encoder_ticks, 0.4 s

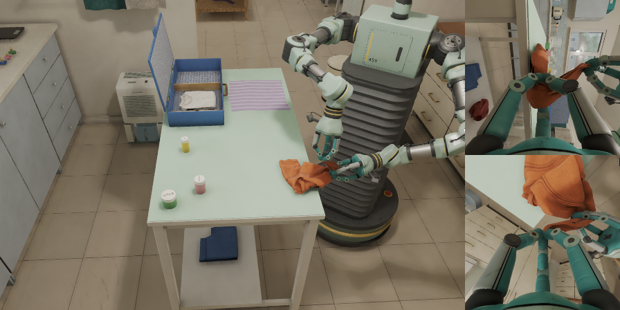R joints 95 13 -97 75 -125 87 88, 648 -27 982, 33 7 -94, -62 77 -16, 0, tips 0 -7 147, 6 7 148, -6 5 147. L joints 62 33 -106 97 -46 -44 -12, 596 14 878, 75 -65 -10, 40 32 86, 0, tips 0 6 148, 5 -2 148, -6 -1 149. Torso joints 376. Base. Camera 1645 231 1855, -63 -40 -66, -53 84 -1
3125,2197,948,2898,622,3039,3053,0,0,-7,147,6,7,148,-6,5,147,2755,2429,841,3149,1525,1551,1913,0,0,6,148,5,-2,148,-6,-1,149,376,0,0,2048

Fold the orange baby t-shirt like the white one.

3127,2200,946,2898,615,3038,3055,46,0,24,123,-31,-18,110,29,-17,110,2742,2444,838,3161,1501,1549,1924,56,0,-28,122,-34,19,108,35,20,106,376,-1,0,2048
